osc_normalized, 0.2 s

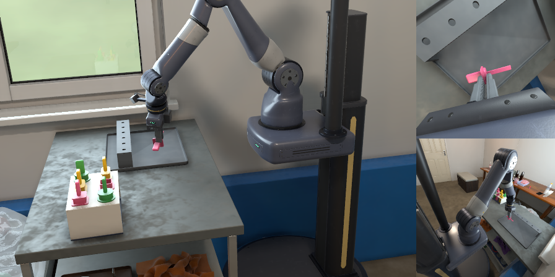R 486 -37 84, -3 -31 -95, -37 -88 30, 8. Base. Camera 619 1528 683, -18 -91 -36, -98 21 -4

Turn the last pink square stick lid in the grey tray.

[-0.009, 0.007, -0.153, -0.001, 0.000, 0.023, 1.00, 0.000, 0.000, 0.000]
